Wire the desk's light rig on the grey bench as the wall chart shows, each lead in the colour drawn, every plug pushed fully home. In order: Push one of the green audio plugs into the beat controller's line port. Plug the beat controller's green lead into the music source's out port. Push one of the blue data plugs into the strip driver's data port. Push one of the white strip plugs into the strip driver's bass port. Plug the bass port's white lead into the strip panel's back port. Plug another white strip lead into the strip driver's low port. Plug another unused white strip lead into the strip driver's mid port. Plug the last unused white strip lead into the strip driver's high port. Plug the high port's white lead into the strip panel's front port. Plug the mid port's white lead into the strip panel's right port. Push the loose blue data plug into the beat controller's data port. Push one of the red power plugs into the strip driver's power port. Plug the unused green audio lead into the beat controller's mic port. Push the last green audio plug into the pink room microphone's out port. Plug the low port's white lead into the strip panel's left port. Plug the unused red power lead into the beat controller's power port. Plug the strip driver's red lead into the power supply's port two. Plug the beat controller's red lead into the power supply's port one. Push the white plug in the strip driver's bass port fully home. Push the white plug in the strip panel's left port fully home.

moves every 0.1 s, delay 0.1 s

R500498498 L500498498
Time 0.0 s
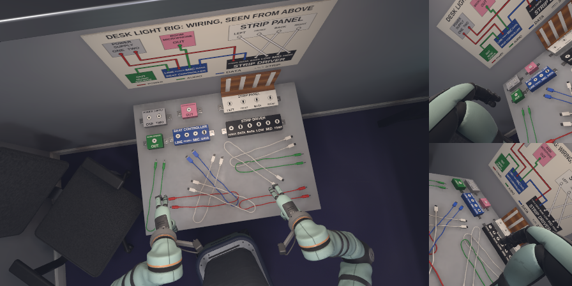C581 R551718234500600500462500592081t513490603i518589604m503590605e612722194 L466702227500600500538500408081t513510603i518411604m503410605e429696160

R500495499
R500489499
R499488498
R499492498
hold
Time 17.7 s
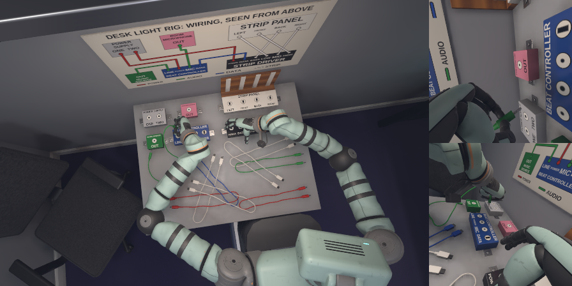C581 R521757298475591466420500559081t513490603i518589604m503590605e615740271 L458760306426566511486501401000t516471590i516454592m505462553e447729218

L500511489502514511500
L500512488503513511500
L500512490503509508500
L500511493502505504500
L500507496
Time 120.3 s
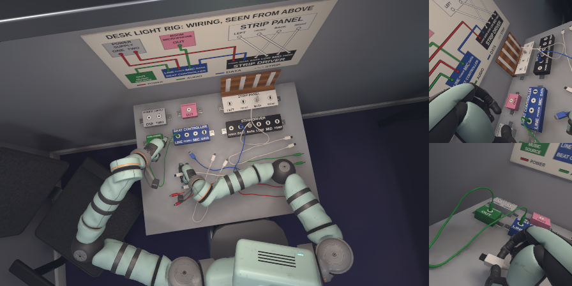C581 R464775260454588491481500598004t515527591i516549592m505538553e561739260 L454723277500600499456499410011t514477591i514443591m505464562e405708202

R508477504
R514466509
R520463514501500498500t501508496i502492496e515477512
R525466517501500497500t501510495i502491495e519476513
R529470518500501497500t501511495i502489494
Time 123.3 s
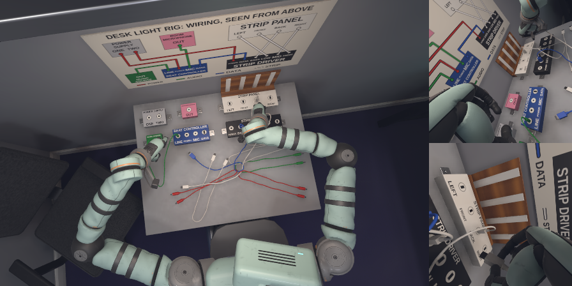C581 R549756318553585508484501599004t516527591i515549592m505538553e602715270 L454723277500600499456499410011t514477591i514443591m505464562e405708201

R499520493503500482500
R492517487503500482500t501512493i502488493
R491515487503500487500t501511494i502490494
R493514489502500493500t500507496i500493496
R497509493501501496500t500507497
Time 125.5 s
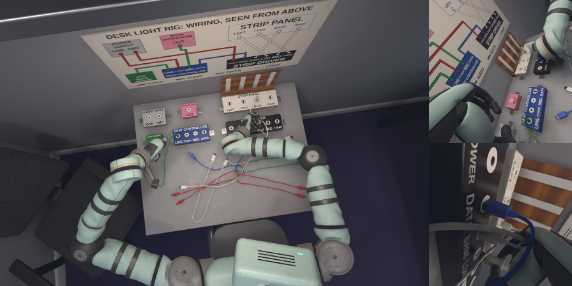C581 R548771315585551513485500599004t515527591i515549592m505538553e582723270 L454723277500600499456499410011t514477591i514443591m505464562e405708201

R501500498497497496500
R501501498498498497500
R501502499
R501503499
R501503498
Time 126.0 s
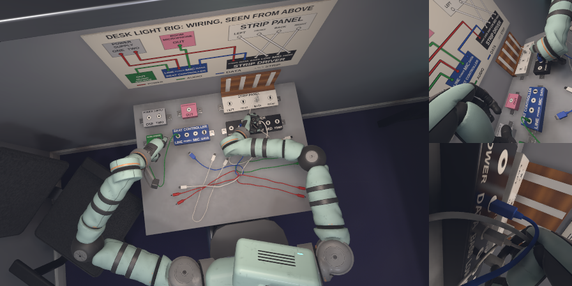C581 R548772315587547514483503598004t515527591i515549592m505538553e582724270 L454723277500600499456499410011t514477591i514443591m505464562e405708201

R502502498
Rt501509496i502491495
Rt501511495i502490494
Rt501512494i502488493
R502500499500500501500t502515492i503485491
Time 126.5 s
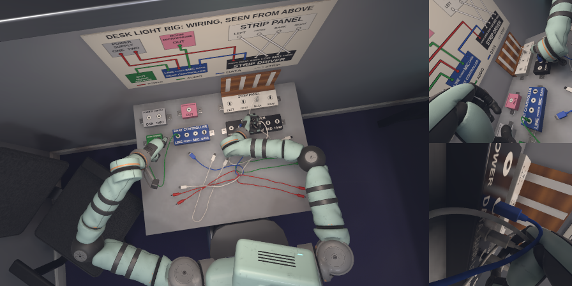C581 R547773314587548514482503598004t515527590i515549592m505538553e582725269 L454723277500600499456499410011t514477591i514443591m505464562e405708201

R502500499498500507500t502518490i503482488
R503500497497500514500t503518490
R503499497497500518500
R503499498497500518500i504481487
R503499499496500518500
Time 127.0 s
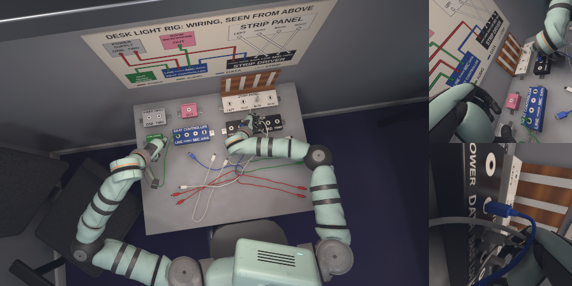C581 R548774314577563512482503598003t514528590i515550593m505538553e588724270 L454723277500600499456499410011t514477591i514443591m505464562e405708201

R502499499496500518500
R502499499497500518500
R502499499497500517500
R502500498498500511500
hold
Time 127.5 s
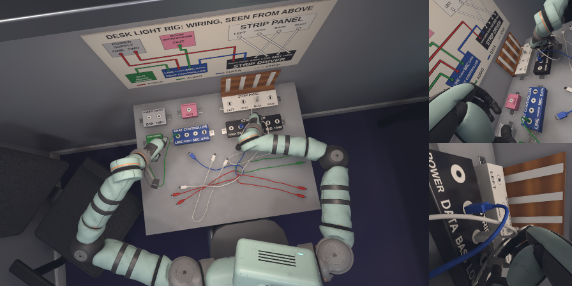C581 R548774314552585508481503598003t514528591i515549593m505538553e601724270 L454723277500600499456499410011t514477591i514443591m505464562e405708201

hold
hold
hold
R500499499
hold
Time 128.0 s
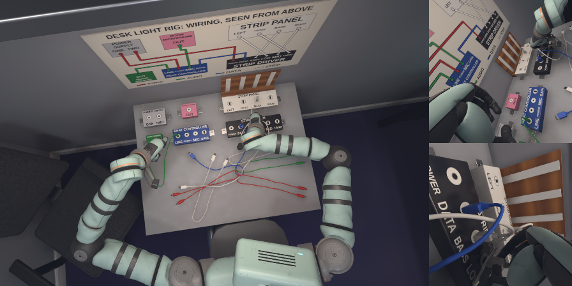C581 R548775314549587507481502598003t514528591i515549593m505538552e603724269 L454723277500600499456499410011t514477591i514443591m505464562e405708201

hold
hold
hold
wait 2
R500501498500500499500
R500502498501500498500t504525483i506476480
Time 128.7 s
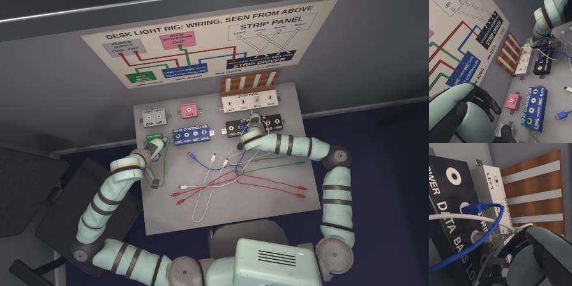C581 R548775314550586507481503598003t514528591i515549593m505538552e603724269 L454723277500600499456499410011t514477591i514443591m505464562e405708201

R499503498501500497500t505527480i507474477
R499505498501500497500
R500505498501500498500
R500505498500500498500
R500505498500500498500t505528479
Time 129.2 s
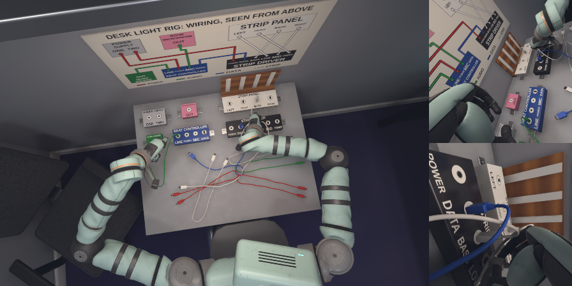C581 R548775314554584509481501598003t514528591i515550593m505538552e601725270 L454723277500600499456499410011t514477591i514443591m505464562e405708202

R500506499
R501507499
hold
R501504498
R501505498
R501506498
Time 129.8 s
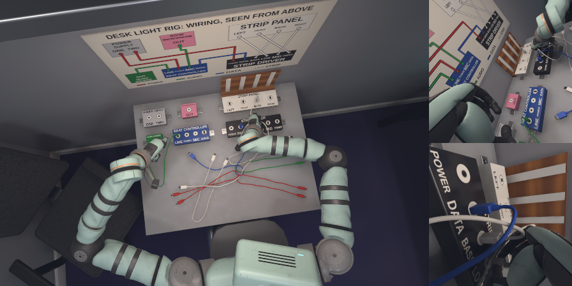C581 R547776314555583510481501598003t514528591i515550593m505538552e600726270 L454723277500600499456499410011t514477591i514443591m505464562e405708202

R501507498
R501508498
R502508499
R502509499
R502509499
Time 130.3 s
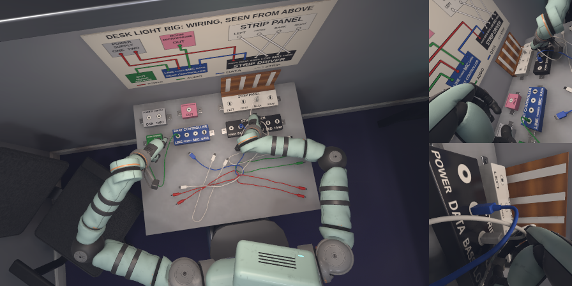C581 R547776314555583510481501598003t513528590i515550593m505538552e600726270 L454723276500600499456499410011t514477591i514443591m505464562e405708202

hold
hold
hold
R502503499t507527480
R501500499t505521487i505479484m500500502
R501499499t503506496i501494494m500498506
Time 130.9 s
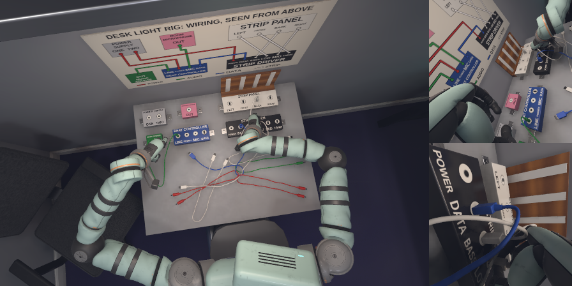C581 R547777314555583510481501598003t512529591i515550593m505538552e600726270 L454723276500600499456499410011t514477591i514443591m505464562e405708202

R501497498t502494500i499506499m500499506
R496488497t502492500i499508498m500500509
R491477495t502491501i499509500m500501508
R483466489501498500500t501495500i500505500m500501506
R477461482500495501500t500499500i500501500m500500502
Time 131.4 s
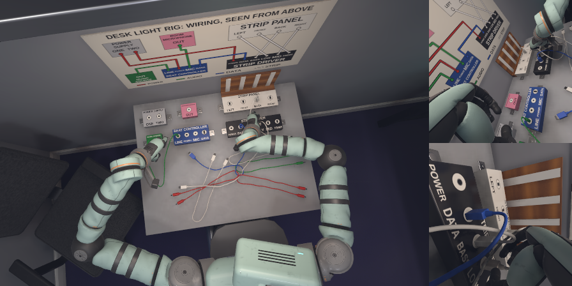C581 R545772313555583509481501598013t514522591i514557591m506537561e598723270 L454723277500600499456499410011t514477591i514443591m505464562e405708201

R474464475500490501500
R472471471500485501500m500500499
R474481469499483501500
R477489469499482501500
R478495470499482501500
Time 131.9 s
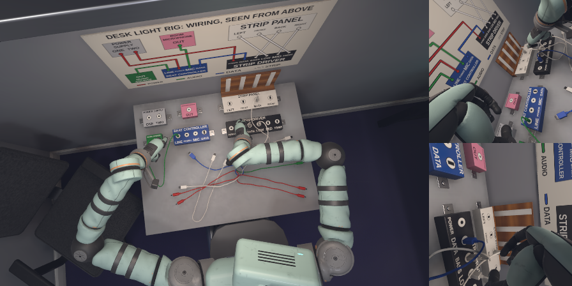C581 R530756301550584521460501592014t514521591i514558591m506537563e593714271 L454723277500600499456499410011t514477591i514443591m505464562e405708201

R480500470499482501500
R482505471499482501500
R483509472498482502500
R484515473498482502500
R485520475499482501500
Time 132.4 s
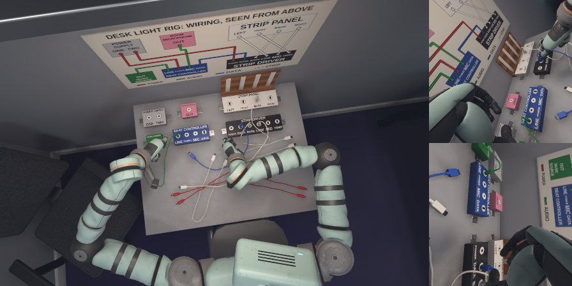C581 R518757285538585535431501573014t514521591i514558591m506537563e590718271 L454723277500600499456499410011t514477591i514443591m505464562e405708201

R487527477499482501500
R490533480499483501500
R495531487499489501500
R499524493499495501500
R500513497
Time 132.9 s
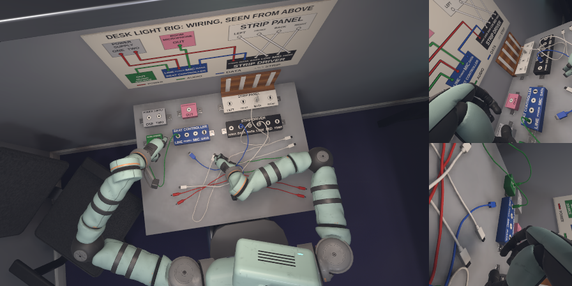C581 R511772275525586543413501549014t514521591i514558591m506537563e591732269 L454723277500600499456499410011t514477591i514443591m505464562e405708202

R501503499500499500500
R501499499
hold
R501499499
R500503499504501498500
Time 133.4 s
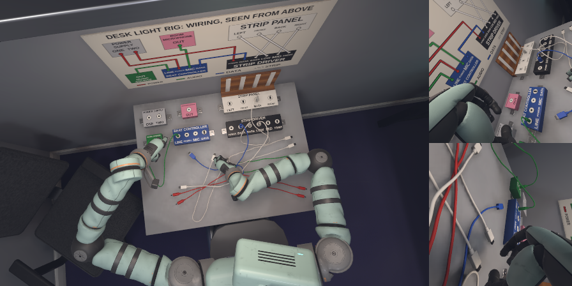C581 R511776274524587544412501547014t514521591i514558591m506537563e591735268 L454723277500600499456499410011t514477591i514443591m505464562e405708201

R500507499508501497500
R499509498509501496500
R499511498509501496500
R500514499510501495500
R500516498510501495500
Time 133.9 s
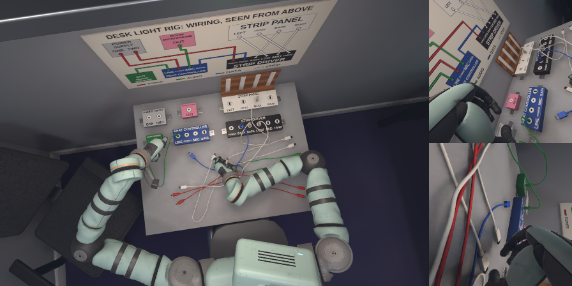C581 R510781274531578555413500549014t514521591i514558591m506537563e587738267 L454723277500600499456499410011t514477591i514443591m505464562e405708201

R500513498506501497500
R500507499
hold
hold
hold
Rt501502500i500498500
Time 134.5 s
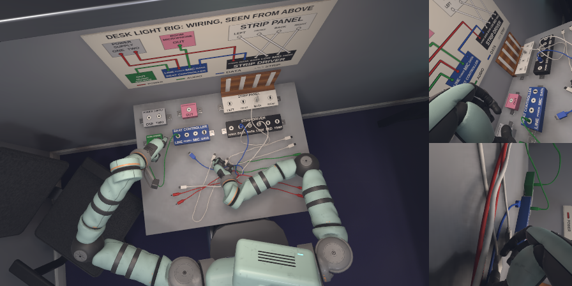C581 R510786274534572560413500550014t514521590i514558591m506537563e583742266 L454723277500600499456499410011t514477591i514443591m505464562e405708202

Rt501505500i500495500
hold
Ri501495500
Ri501495500
Rt501502500
Rt501503500i500495501
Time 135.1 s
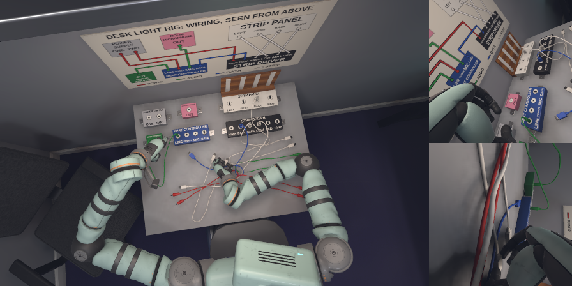C581 R510786274534572560413500550008t514524591i515552591m506537563e583742266 L454723277500600499456499410011t514477591i514443591m505464562e405708202

Rt501503500
Rt501499500i500499500
Rt501504498i501496498m500500499
Rt502509496i502492496m500500497
Rt502511495i502490495
